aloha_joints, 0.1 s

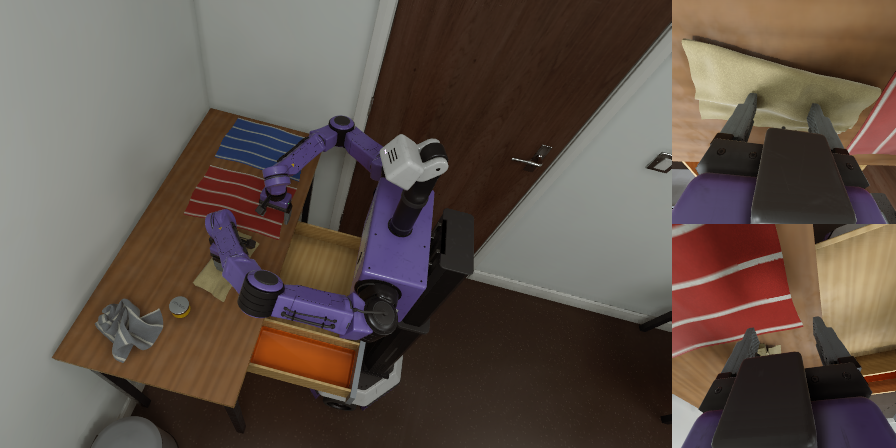R joints 80 46 99 116 45 116 -54, 438 -135 201, 0 0 -100, -99 11 0, 79. L joints 107 12 55 78 -43 -76 67, 550 47 150, 0 -1 -100, -16 -99 1, 74. Torso joints 726. Base. Camera 215 655 1365, 1 -58 -82, -97 -21 14
[1.874, 0.213, 0.955, 1.364, -0.755, -1.320, 1.163, 0.78, 1.388, 0.807, 1.735, 2.022, 0.788, 2.030, -0.939, 0.84, 0.726, 0.000, 0.000, 0.000]

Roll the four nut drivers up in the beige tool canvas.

[1.872, 0.212, 0.954, 1.362, -0.756, -1.318, 1.162, 0.78, 1.388, 0.807, 1.735, 2.022, 0.788, 2.030, -0.939, 0.84, 0.726, 0.000, 0.000, 0.000]
